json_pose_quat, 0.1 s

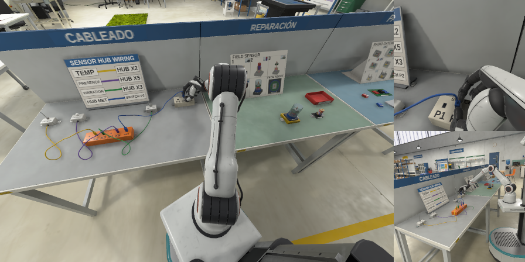R 732 -253 43, 24 61 -76, 93 -37 0, 1, tips 24 50 154, 30 80 156, 9 64 89, -14 61 79, -31 59 72. Base. Camera 6 112 658, 53 -35 -77, -55 -84 0
{"arm": {"position": [0.732, -0.253, 0.043], "rotation": [0.195, -0.776, -0.526, -0.288], "gripper": 0.001, "thumb": [0.024, 0.050, 0.154], "index": [0.030, 0.080, 0.156], "middle": [0.009, 0.064, 0.089], "ring": [-0.014, 0.061, 0.079], "little": [-0.031, 0.059, 0.072]}, "base": [0.000, 0.000, 0.000]}

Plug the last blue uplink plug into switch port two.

{"arm": {"position": [0.732, -0.253, 0.044], "rotation": [0.195, -0.775, -0.528, -0.288], "thumb": [0.024, 0.049, 0.154], "index": [0.030, 0.081, 0.156], "middle": [0.009, 0.064, 0.090], "ring": [-0.014, 0.062, 0.078], "little": [-0.030, 0.059, 0.073]}}
